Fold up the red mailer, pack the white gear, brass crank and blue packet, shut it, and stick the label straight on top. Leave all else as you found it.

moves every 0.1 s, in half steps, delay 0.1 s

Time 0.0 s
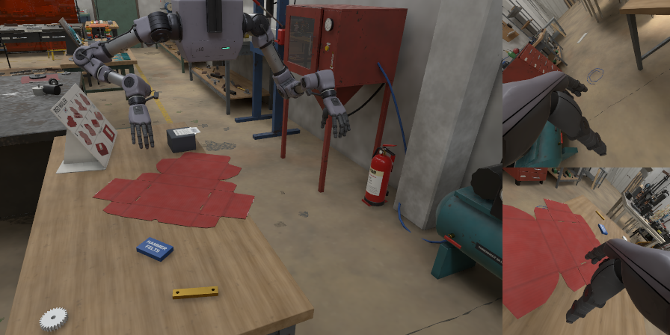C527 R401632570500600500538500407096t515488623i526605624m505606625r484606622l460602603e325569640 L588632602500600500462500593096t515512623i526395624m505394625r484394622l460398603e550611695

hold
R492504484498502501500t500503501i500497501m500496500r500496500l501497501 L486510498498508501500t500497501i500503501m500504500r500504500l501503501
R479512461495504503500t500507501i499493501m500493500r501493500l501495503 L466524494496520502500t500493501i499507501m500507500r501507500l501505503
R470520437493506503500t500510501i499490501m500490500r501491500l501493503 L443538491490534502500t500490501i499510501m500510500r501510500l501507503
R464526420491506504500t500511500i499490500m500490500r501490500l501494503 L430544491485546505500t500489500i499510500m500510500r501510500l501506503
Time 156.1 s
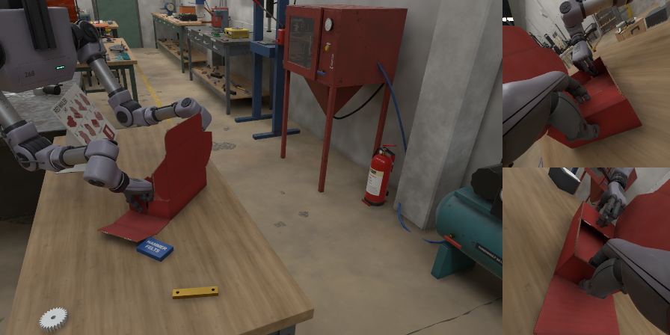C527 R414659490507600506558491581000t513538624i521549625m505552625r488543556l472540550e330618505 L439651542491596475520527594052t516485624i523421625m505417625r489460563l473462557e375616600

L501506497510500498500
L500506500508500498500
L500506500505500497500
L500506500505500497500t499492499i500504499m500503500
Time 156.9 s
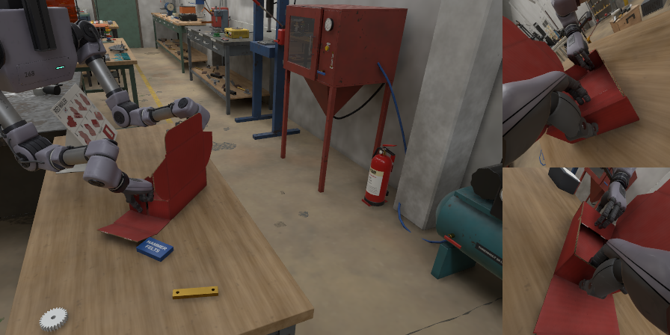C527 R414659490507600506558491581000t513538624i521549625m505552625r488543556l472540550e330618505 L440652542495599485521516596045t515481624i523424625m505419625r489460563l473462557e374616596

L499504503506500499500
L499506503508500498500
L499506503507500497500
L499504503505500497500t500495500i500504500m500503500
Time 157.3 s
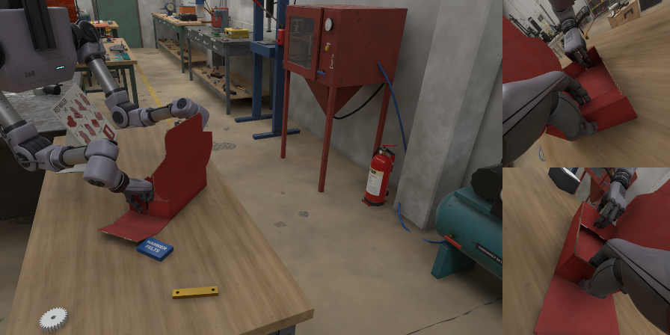C527 R414659490507600506558491581000t513538624i521549625m505552625r488543556l472540550e330618505 L440653543496599490521511597042t514479624i523425625m505421625r489460563l473462557e374615594

L499504503506500499500i500505500
L499504503506500499500m500503500
L499504503505500497500t500495499i500506499m500504500
L500504504i500505499
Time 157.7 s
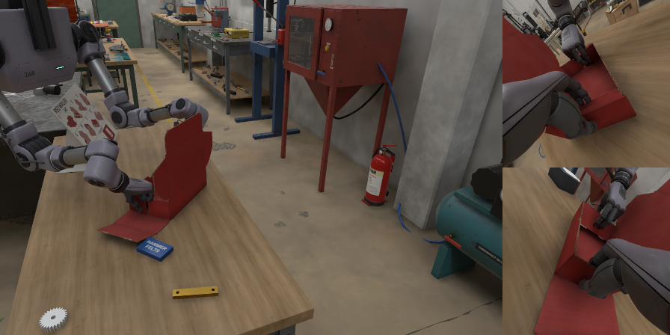C527 R414659490507600506558491581000t513538624i521549625m505552625r488543556l472540550e329618505 L440653543498600493521507597038t514478624i523427625m505423625r489460563l473462557e373615592

L500504504504500498500t500495499i500505499
L500504504504500500500t500494499i500505499m500503499
L500504504504500500500i500505499m500504499
L500504504504500498500t500494499i500506499m500504499r500500499
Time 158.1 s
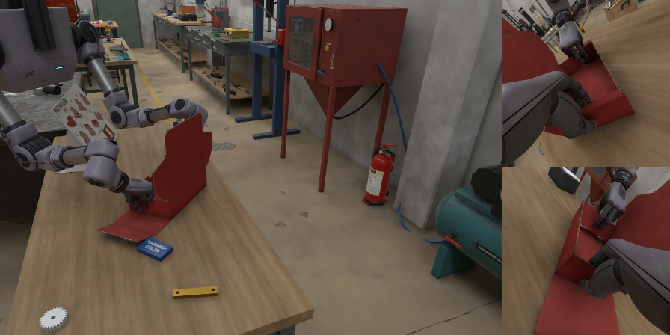C527 R414659490507600506558491581000t513538624i521549625m505552625r488543556l472540550e330618505 L440654543498600496521504598033t514475623i523428625m505425625r489460563l473462557e373615592

L498502505504500498500t500494499i500506499m500504499l500500499
L498502505504500498500t500493499i500507499m500505499
L499502507504500498500t501492499i500507499
L500502509t501491498i500507499m500505499
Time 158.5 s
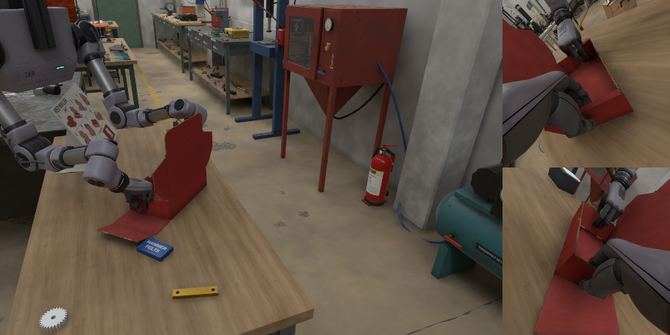C527 R414659490507600506558491581000t513538624i521549625m505552625r488543556l472540550e330618505 L440654544500600498521502598026t514471623i522432625m505428624r489460562l473462556e373615591

L500502509t501491498i500508499m500505499r500499499
L498502510502500499500t501490498i500509498m500506499l500499499
L498502510t502490498i500509498m500506499
L497502508503500501500t502489497i500509498m500506499
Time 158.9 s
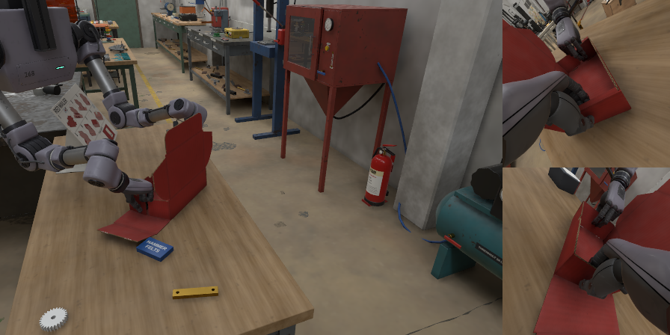C527 R414659490507600506558491581000t513538624i521549625m505552625r488543556l472540550e330618505 L440654546500600499521501598017t514466623i522436624m505433624r488458561l473461555e372615592

L499502507t502488497i500509498m500506499r500500499
Lt502487496i500509498m500506499
L498502505t502485495i500509497m500506498l500500499
Lt503484494i500509497m500506498
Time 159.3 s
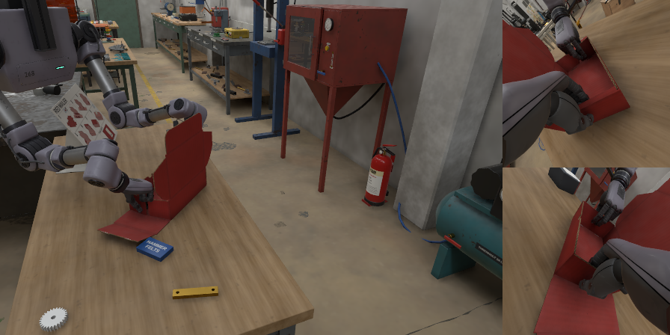C527 R414659490507600506558491581000t513538624i521549625m505552625r488543556l472540550e330618505 L440654546500600500522500598009t514464622i522441624m505438623r488458560l473461555e373615592

Lt503483494
Lt503481493i500508498m500505499r500501499
Lt503480493i500508498m500505499
Lt504479491i499509497m500506498l500500499
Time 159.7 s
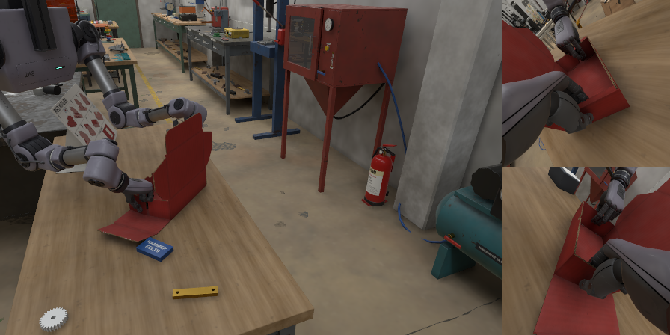C527 R414659490507600506558491581000t513538624i521549625m505552625r488543556l472540550e330618505 L440654546501600500522500598005t513462623i521444624m505441623r488458560l473461554e373615592

Lt504477490i499511496m500507497
Lt504476490m500508497r500500499
Lt504475489i499512496m500508497
Lt505473488i499513495m500509496r500500499
L500506504t505473487r500500498l500499499
L501510506t505475489
L502516508t504478491i499511496m500508497r500500498l500499498
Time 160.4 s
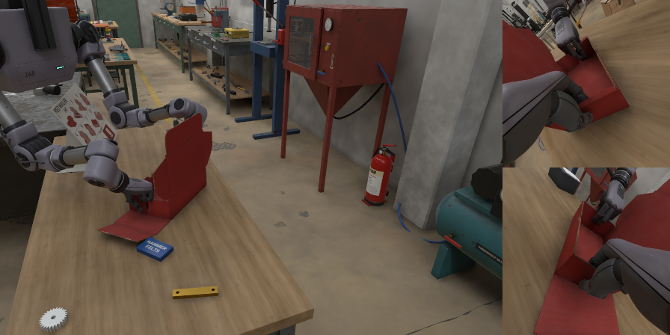C527 R414659490507600506558491581000t513538624i521549625m505552625r488543556l472540550e330618505 L440654547500600500522500598004t513461623i521444624m505441623r488457558l472461553e373615592

L500522509t504480492i499510496m500506498r500500498
L499528507t504481493i499509497
L499534507t504482493i499508497
L500538509t503483493m500505498
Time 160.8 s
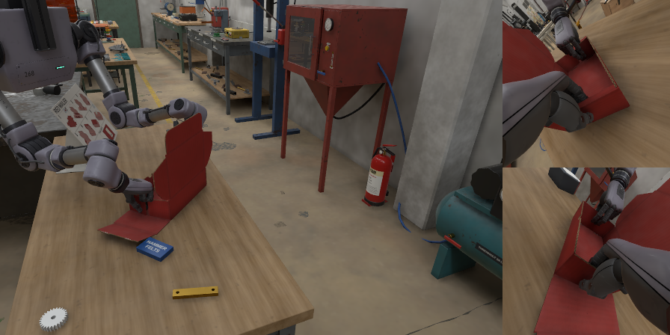C527 R414659490507600506558491581000t513538624i521549625m505552624r488543556l472540550e329618505 L440654546502600499523500597004t514462623i521445624m505442623r488456556l472460551e372615592

L498542510t503483493
L499542512t503483494i500506498
Lm500503499
hold
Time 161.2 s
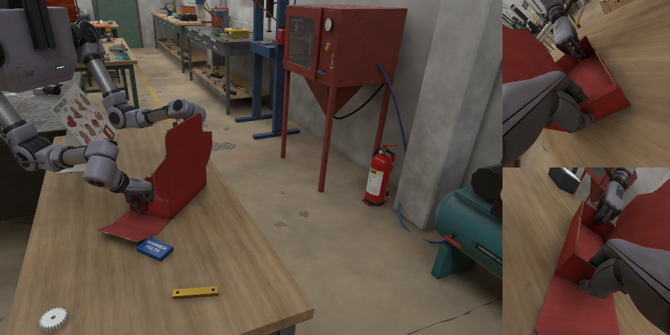C527 R414659490507600506558491581000t514538624i521549625m505552624r488543556l472540550e329618505 L440655546504600499523500597005t514464623i521446624m505443622r488457555l472460551e371616592

hold
hold
Lt502486496i500503499m500501500
Lt502488497i500502500m500500501
Lt502490497i500501500m500499501
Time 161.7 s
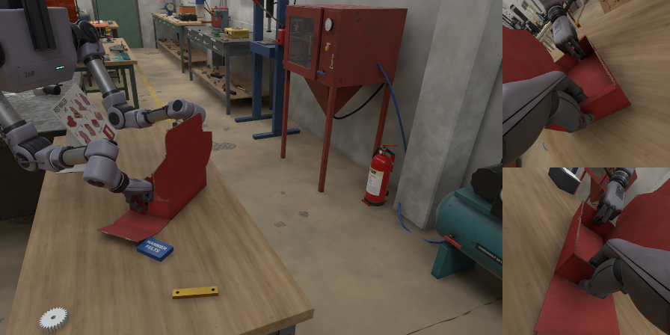C527 R414659490507600506558491581000t514538624i521549625m505552624r488543556l472540550e329618505 L441655546505600499523500597006t514465624i521445624m505443623r488457555l472460551e371616592

Lt502491498i500501500m500499501
Lt501492498i500501500m500499501
Lt501492498m500499500
L493538514t501493498i500500499m500499500
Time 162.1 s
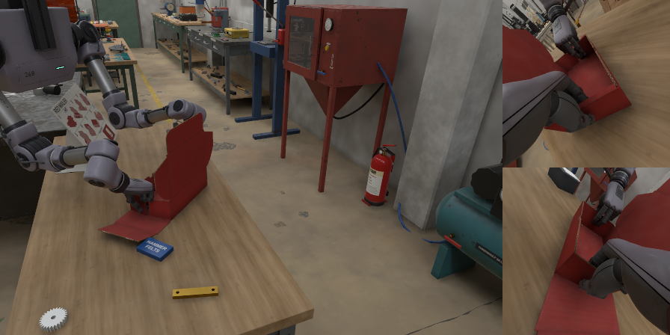C527 R414659490507600506558491581000t514539623i521550625m505552624r488543556l472540550e330618505 L441655546505600499523500597008t514466624i521445625m505441624r488457554l472460551e372616592

Lm500499500r500501503
Lt502489496i500502499m500501499r500501504l500500501
L489532514t503475490i499508497m500507496l500501502
L489528514t506462480i499515493m500514492
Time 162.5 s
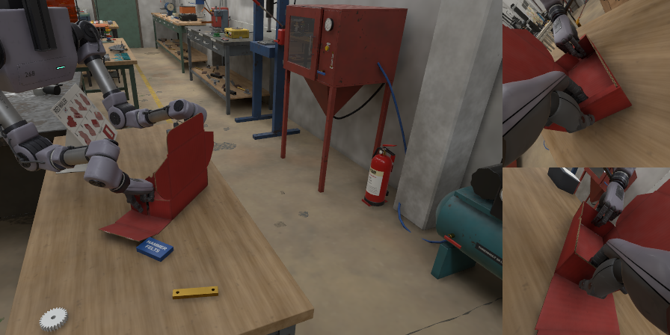C527 R414659490507600506558491581000t514539623i521550625m505552624r488543556l472540550e330618505 L442655546505600499522500597006t514465624i521445624m505442623r488457555l472460552e372616592

L488522512t507458476i499518491m500515492r500501503l500500499
L490518511t507458476r500500502
L490514511m500514493r500500501
L489510510i499518491l500499499
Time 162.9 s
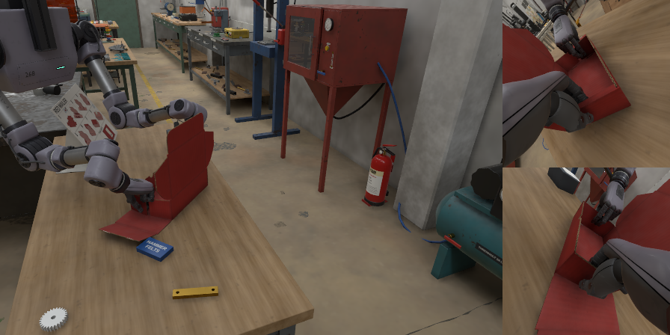C527 R414659490507600506558491581000t514539623i521550625m505552624r488543556l472540550e330618505 L442655546503600500522500597004t513463624i521446624m505443623r488456555l472460551e372616592

L489510510m500515492
hold
L493510508
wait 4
L494514510t507465481i499515493m500512494
L494520511t507469485i499512495m500509495
L494526511t506473488i499510496m500508496
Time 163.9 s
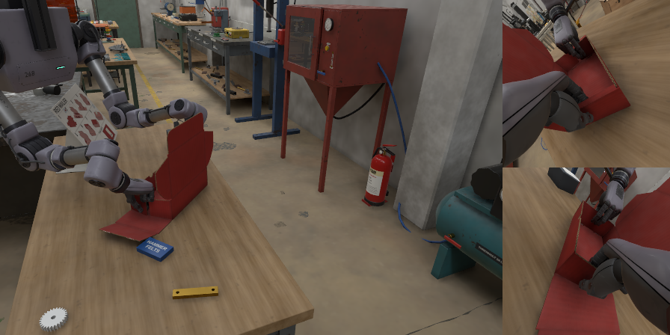C527 R414659490507600506558491581000t514539623i521550625m505552624r488543556l472540550e330618504 L441655547503600499522500597004t513463624i521446624m505443623r488456555l472460551e372616592

L494532511t505475489i499509496m500506497
L494538511t504477491i499508497m500505498
L493544512t504478491i499507497m500504498
L493544512t504479492
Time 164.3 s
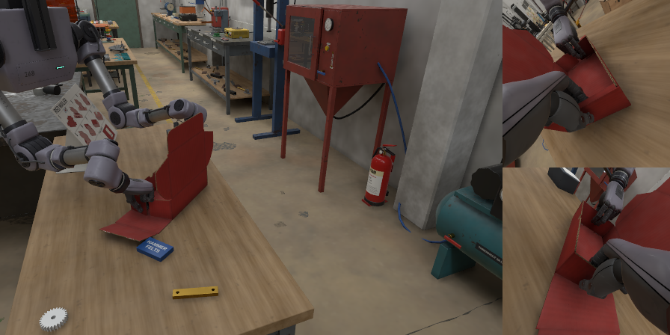C527 R414659490507600506558491581000t514539623i521550625m505552624r488543556l472540550e330618504 L441655546504600499523500597005t514464624i521446624m505444623r488457555l472460551e372616592

Lt503479492i500506498m500503499
Lt503480493r500500501
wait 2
Lt502484495i500503499m500501500
Lt502487495i500502499m500499500
